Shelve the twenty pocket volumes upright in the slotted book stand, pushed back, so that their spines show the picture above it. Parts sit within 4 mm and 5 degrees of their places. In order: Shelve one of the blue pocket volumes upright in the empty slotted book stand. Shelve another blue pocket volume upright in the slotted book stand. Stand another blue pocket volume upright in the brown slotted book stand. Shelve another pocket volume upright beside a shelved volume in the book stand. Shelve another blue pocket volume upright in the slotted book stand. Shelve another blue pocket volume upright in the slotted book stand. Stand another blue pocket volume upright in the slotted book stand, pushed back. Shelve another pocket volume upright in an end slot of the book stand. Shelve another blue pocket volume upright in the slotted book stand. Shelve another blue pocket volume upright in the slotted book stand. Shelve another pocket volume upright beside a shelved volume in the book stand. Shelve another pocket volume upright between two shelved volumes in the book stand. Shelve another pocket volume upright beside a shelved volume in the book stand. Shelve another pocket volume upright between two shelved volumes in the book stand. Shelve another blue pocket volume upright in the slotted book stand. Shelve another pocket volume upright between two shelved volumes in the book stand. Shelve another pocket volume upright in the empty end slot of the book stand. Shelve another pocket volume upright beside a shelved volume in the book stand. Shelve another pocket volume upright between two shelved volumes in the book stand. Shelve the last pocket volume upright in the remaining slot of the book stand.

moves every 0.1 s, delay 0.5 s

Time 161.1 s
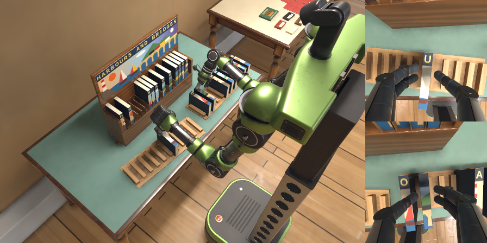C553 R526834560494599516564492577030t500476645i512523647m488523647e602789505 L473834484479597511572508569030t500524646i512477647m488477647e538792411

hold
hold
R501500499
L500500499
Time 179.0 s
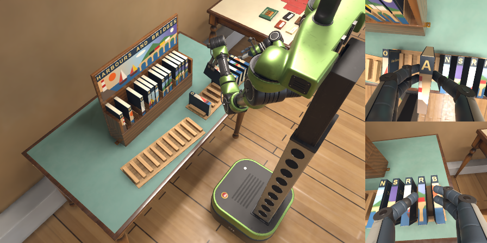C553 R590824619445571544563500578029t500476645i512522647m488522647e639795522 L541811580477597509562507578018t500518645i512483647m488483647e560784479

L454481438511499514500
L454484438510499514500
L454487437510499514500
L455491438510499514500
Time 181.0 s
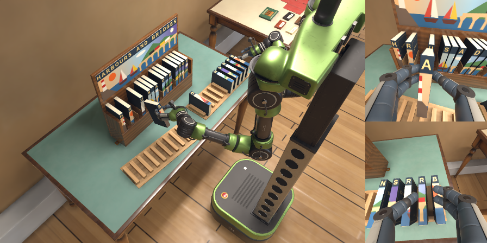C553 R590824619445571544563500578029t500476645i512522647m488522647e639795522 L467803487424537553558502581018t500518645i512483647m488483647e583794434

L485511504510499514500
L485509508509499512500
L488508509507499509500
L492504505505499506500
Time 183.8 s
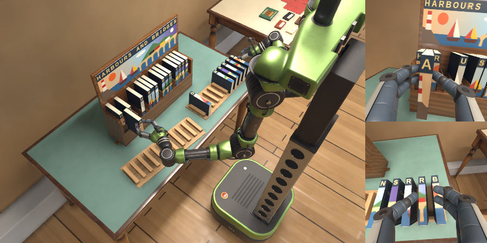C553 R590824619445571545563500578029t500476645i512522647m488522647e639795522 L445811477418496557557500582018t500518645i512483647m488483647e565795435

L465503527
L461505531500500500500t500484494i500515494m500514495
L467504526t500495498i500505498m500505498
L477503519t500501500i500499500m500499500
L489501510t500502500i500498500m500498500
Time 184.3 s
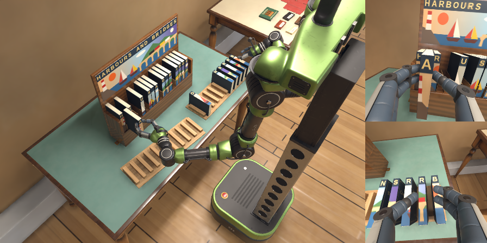C553 R590824619445571545563500578029t500476645i512522647m488522647e639795522 L443811478418496557557500582018t500518645i512483647m488483646e562795435

L498501503t500503500i500497500m500497500
L509504495499501499500t500503500i500496500m500496500
L518510490499503498500t500503500
L523516493498507497500i500497500m500497500
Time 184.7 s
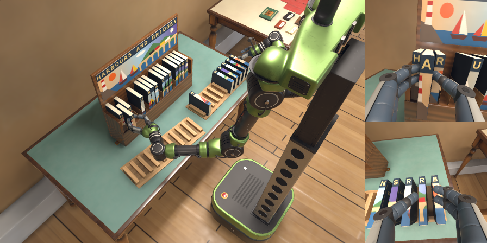C553 R590824619445571544563500578029t500476645i512522647m488522647e639795522 L432813487418496557557500582020t500519645i512482647m488482647e550793436

L521519500497510496500
L513518509497509497500
L503516514
L491511518499503499500
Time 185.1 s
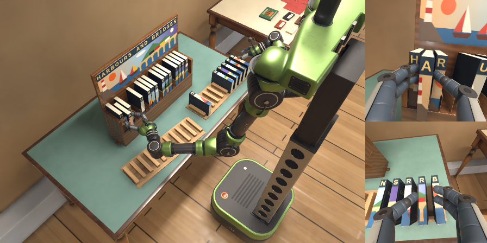C553 R590824619445571545563500578029t500476645i512522647m488522647e639795522 L431814488418496557558500582027t500522645i512478647m488479647e550793436

L483507522m500504499
L485504519i500505499
L491502512i500504499m500504499
L501501505498501497500t500497499i500506498m500506498
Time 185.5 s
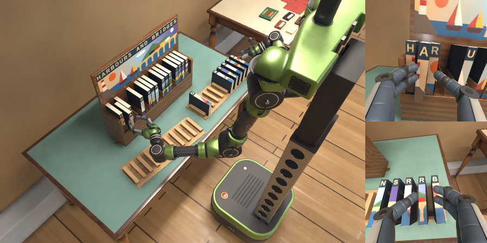C553 R590824619445571545563500578029t500476645i512522647m488522647e639795522 L437820488423501564564500577032t500524645i512475647m488474647e550793436

L508500500497501496500t500493498i500509498m500509498
L518500501495501493500t500489497i500513497m500513497
L529499504493500491500t500490497i500515497m500514497
L541498514492500491500t500494498i500513497m500510498
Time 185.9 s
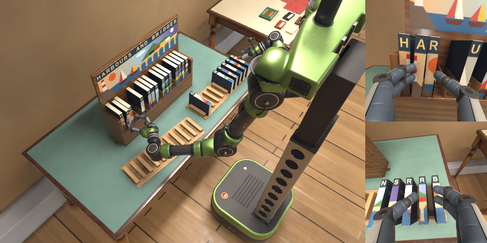C553 R590824619445571545563500578029t500476645i512522647m488522647e639795522 L432822493424501565565501576036t500524645i512472647m488471647e544792437

L550496523491499491500t500510503i500497501m500496501
L556497532491499490500m500494502
L559497537491499490500
L559497540491499490500i500497501
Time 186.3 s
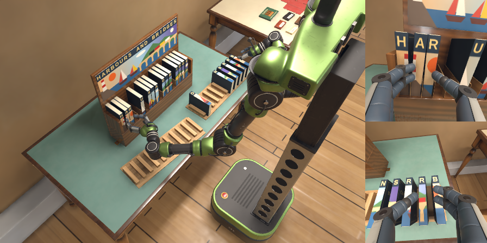C553 R590824619445571545563500578029t500476645i512522647m488522647e639795522 L435822494425507565566500575021t500516643i512477646m488478646e549793437

L560498541491500491500
L559498542491500491500
L559498542491500490500
L558498543492499490500
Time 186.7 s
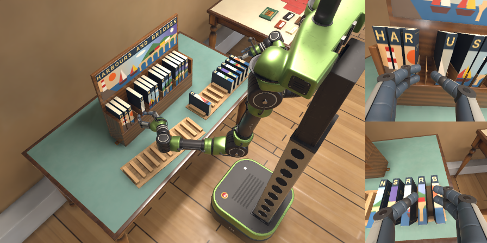C553 R590824619445571545563500578029t500476645i512522647m488522647e639795522 L450822501426522563565501576026t500522645i512479646m488478646e566795436

L557498543492499490500
L556499544492500490500
L555499545491500490500
L555500545491500490500
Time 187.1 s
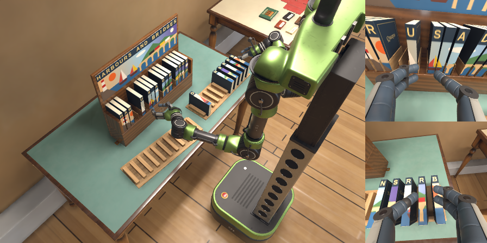C553 R590824619445571545563500578029t500476645i512522647m488522647e639795522 L469822514428536559564502577030t500524645i512477647m488477647e577795432

L554500546491500490500
L554500546492500490500
L553501547492499490500
L552502548491499490500
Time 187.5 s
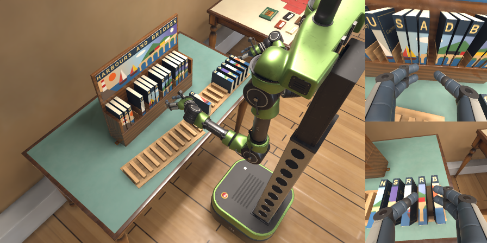C553 R590824619445571545563500578029t500476645i512522647m488522647e639795522 L487822528432549554564503577030t500524645i512477647m488477647e578795428

L552502549491499490500
L551503549491500489500
L550503549491500489500
L550504549491499489500
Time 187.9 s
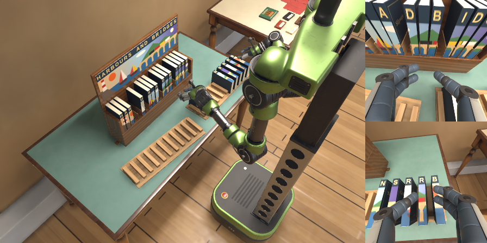C553 R590824619445571545563500578029t500476645i512522647m488522647e639795522 L504823543438561548564504577030t500524645i512477647m488477647e573795431

L549505550491499490500
L549506551491499490500
L548506551491500489500
L547507551491500489500
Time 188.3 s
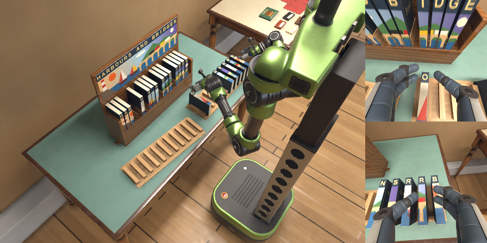C553 R590824619445571545563500578029t500476645i512522647m488522647e639795522 L520825558444572541563505577030t500524645i512477647m488477647e568795443

L546507551491500489500
L543508547491499490500
L538508542491499490500
L528508531491499490500
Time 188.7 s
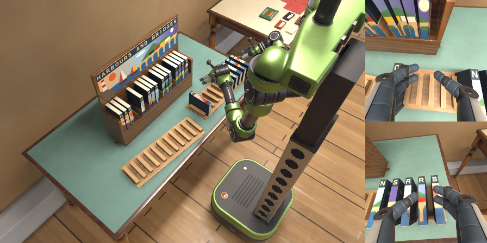C553 R590824619445571545563500578029t500476645i512522647m488522647e639795522 L536827574452582532563506578030t500524645i512477647m488477647e566792461

L518508520492500489500
L509508509493500491500
L504507503495500493500
L501505500497500495500
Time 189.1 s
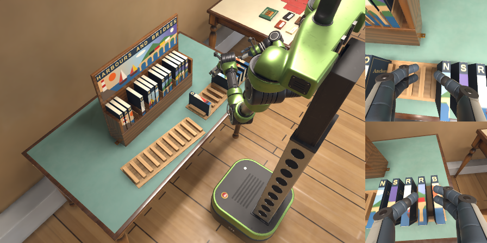C553 R590824619445571544563500578029t500476645i512522647m488522647e639795522 L550830590461589523563508577030t500524645i512477647m488477647e567784480

hold
hold
hold
hold
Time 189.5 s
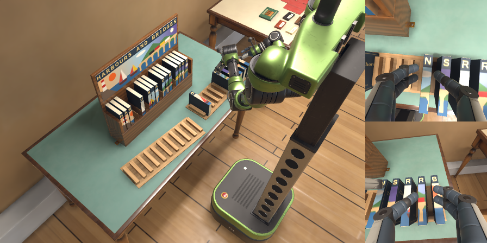C553 R590824619445571544563500578029t500476645i512522647m488522647e639795522 L556833597471595514563508577030t500524645i512477647m488477647e567778489

hold
hold
L500499497
hold
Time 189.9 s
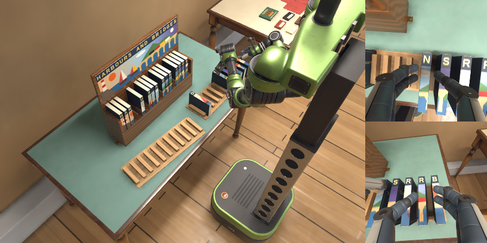C553 R590824619445571544563500578029t500476645i512522647m488522647e639795522 L556834597474596512563508577030t500524645i512477647m488477647e566777490

hold
hold
L500499499
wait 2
L497509500496499495500
L495518501491499490500
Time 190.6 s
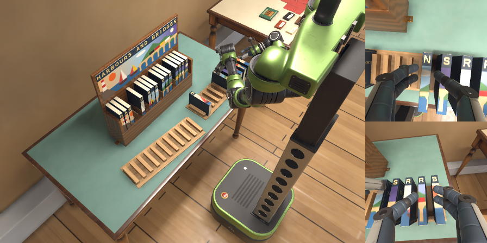C553 R590824619445571544563500578029t500476645i512522647m488522647e639795522 L556834597474596512563508577030t500524645i512477647m488477647e566778490

L494524502488499486500
L496524501488499486500t500496500i500504500m500504500
L497518500492499489500t500490500i500505500m500505500
L500512498t500496500i500505500m500505500
Lt500501500i500505500m500505500
Lt500496498i500505498m500504498
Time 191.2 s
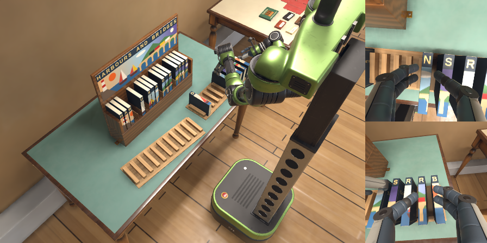C553 R590824619445571545563500578029t500476645i512522647m488522647e639795522 L555839597482598505563508577030t500524645i512477647m488477647e564773495

Lt500486494i500510496m500510496
L500497498500500501500t500477490i500515494m500515494
L501485498502500503500t500477490i500516494m500516494
L501470498505500506500i500517494
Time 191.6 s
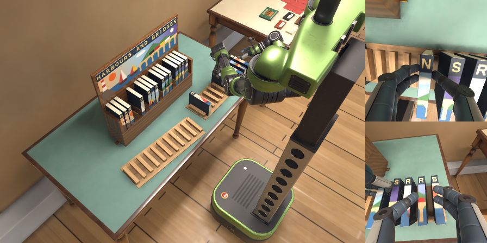C553 R590824619445571544563500578029t500476645i512522647m488522647e639795522 L555844597491600498564508577022t500519645i512481647m488481647e561767501

L501453497509500510500i500517493m500517493
L498443493511500514500
L492438483513500516500t500479491
L484439472513500517500
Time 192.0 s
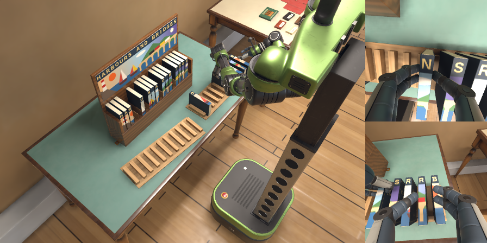C553 R590825619445571544563500578029t500476645i512522647m488522647e639795522 L555844597490599498563508577018t500517644i512482646m488482646e561768501

L473447460514499518500
L465456450514499518500
L459463444514499518500
L457466441514499518500
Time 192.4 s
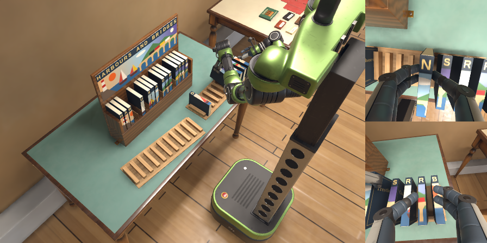C553 R590824619445571544563500578029t500476645i512522647m488522647e639795522 L554828596478597509563507577018t500517644i512482646m488482646e565777491

L457468441514500518500
L457469441514500518500
L457470441514500519500
L457471441514499519500
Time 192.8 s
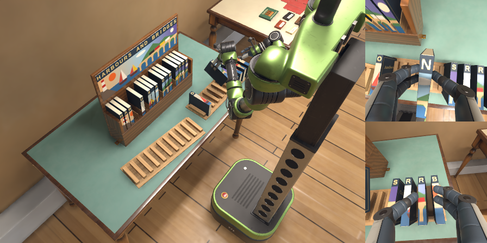C553 R590824619445571544563500578029t500476645i512522647m488522647e639795522 L544813583460589524561507579018t500517644i512482646m488482646e566787473

L458475440514499519500
L458481440514499518500
L458489440514499518500
L458497441514499518500
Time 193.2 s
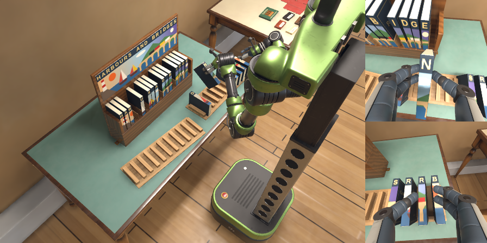C553 R590824619445571544563500578029t500476645i512522647m488522647e639795522 L530803565444575537560505580018t500517644i512482646m488482646e567794453

L458505441514499519500
L459511442514499519500
L462516445514499519500
L466519451515499518500
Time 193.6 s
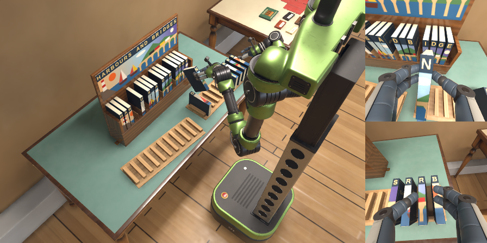C553 R590824619445571544563500578029t500476645i512522647m488522647e639795522 L516797548432556547559504581018t500517644i512482646m488482646e572795431

L473521463515498518500
L480522476515498518500
L483523491515498519500
L482523501514498518500
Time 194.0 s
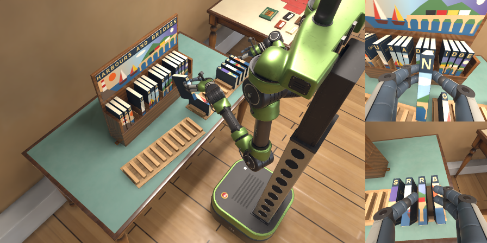C553 R590824619445571544563500578029t500476645i512522647m488522647e639795522 L503799530423534554559503581018t500517644i512482646m488482646e584792416

L483520507513498516500
L485515507510498514500
L491509504507499509500
hold
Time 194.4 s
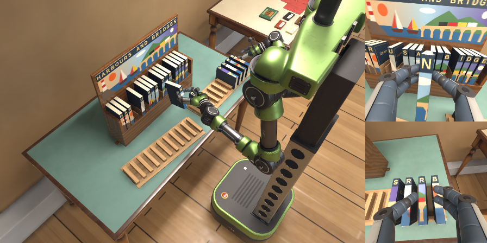C553 R590824619445571544563500578029t500476645i512522647m488522647e639795522 L495806522419511558558501581018t500517644i512482646m488482646e591791415

hold
hold
hold
hold
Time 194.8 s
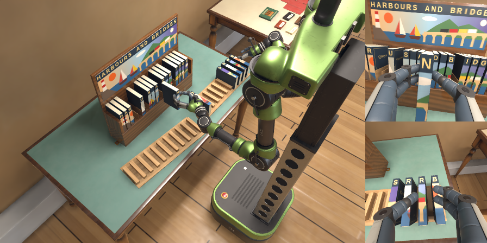C553 R590824619445571544563500578029t500476645i512522647m488522647e639795522 L490811524418492557557500582018t500517644i512482646m488482646e586793420

hold
hold
L501498499501500501500
hold
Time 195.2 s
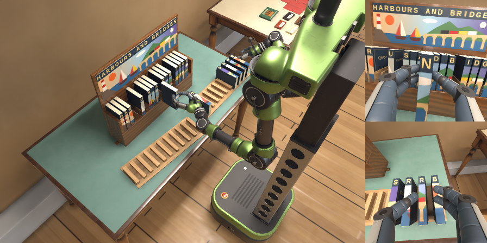C553 R590824619445571544563500578029t500476645i512522647m488522647e639795522 L490812524418490556557499582018t500517644i512482646m488482646e585793421

hold
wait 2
L500498500
L499498501501500501500
L493498505
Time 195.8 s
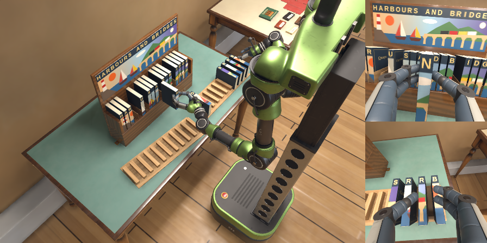C553 R590824619445571544563500578029t500476645i512522647m488522647e639795522 L490812524418489556557499582018t500517644i512482646m488482646e585793421

L488498509
L488498509
hold
hold
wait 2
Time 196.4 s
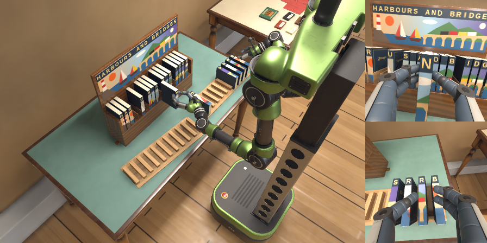C553 R590824619445571544563500578029t500476645i512522647m488522647e639795522 L489811525418488556557499582018t500517644i512482646m488482646e583794422

hold
L488501508
L476503518
L464504528
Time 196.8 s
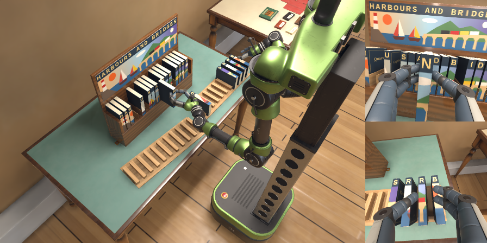C553 R590824619445571544563500578029t500476645i512522647m488522647e639795522 L486811528418488556557499582018t500517644i512482646m488482646e582794424

L461505531499500500500t500485494i500514495m500513496
L467504526t500495498i500505499m500504499
L477503518t500501500i500499500m500499500
L488501509t500502500i500498500m500498500
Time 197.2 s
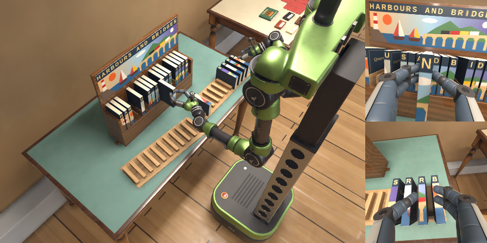C553 R590824619445571545563500578029t500476645i512522647m488522647e639795522 L485811529418488556557499582018t500517644i512482646m488482646e579795427

L497501501t500503500i500497500m500497500
L508504491499499499500
L516510483498498497500
L513515478496496493500
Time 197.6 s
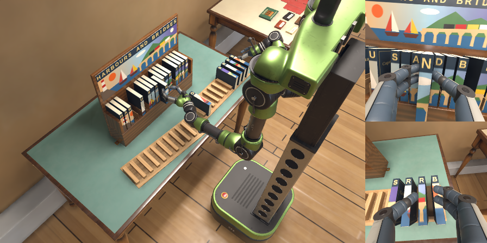C553 R590825619445571544563500578029t500476645i512522647m488522647e639795522 L473813538418488556557500582020t500518644i512481647m488481646e569795436

L504518478494495490500
L493517484494495491500
L486515493496496494500t500501500i500499500
L479511504
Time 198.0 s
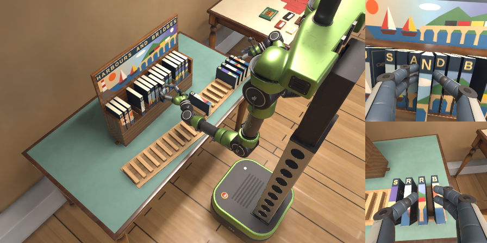C553 R590824619445571544563500578029t500476645i512522647m488522647e639795522 L472814538418489556556500583026t500521644i512478647m488478646e570795436

L474508511t500496499
L477505511t500494499
L485503506499499499500t500498500i500502500
L496503497497499496500t500495499i500504499m500502500
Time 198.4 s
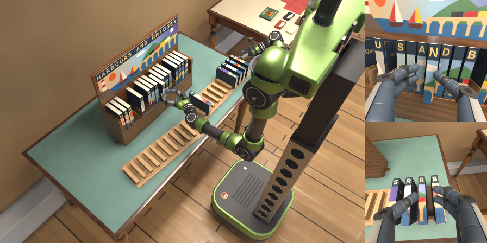C553 R591824619445571545563500578029t500476645i512522647m488522647e639795522 L474820533415499553553500585030t500525645i512478647m488478646e573795433

L506502491494499493500t500491498i500507498m500505499
L518501488491500489500t500488497i500507498m500507499
L528499487488500485500t500488497i500504498
L538498493486501482500t500502501i500494501m500495501
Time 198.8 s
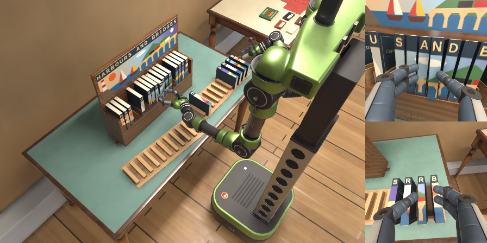C553 R591824619445571544563500578029t500476645i512522647m488522647e639795522 L469821536415501552552500585034t500528645i512477647m488478646e568795437

R501499498 L543498499485501481500
R498500497499500498500 L545500505485500481500t500505502
R494501495497500496500 L545501509485500481500
R487501491496500493500 L544502511485500480500
